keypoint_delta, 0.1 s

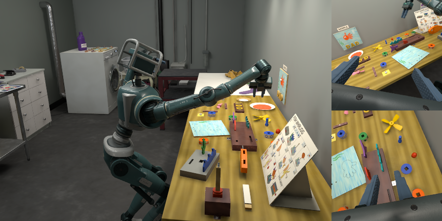R 495 440 1540, 12 83 55, 98 1 -21, 32. L -54 368 2057, 85 27 -45, -52 44 -73, 110. Base. Camera 709, -1 32 95, 100 3 0

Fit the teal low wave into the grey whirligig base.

R500500500 L500500500 B501529514
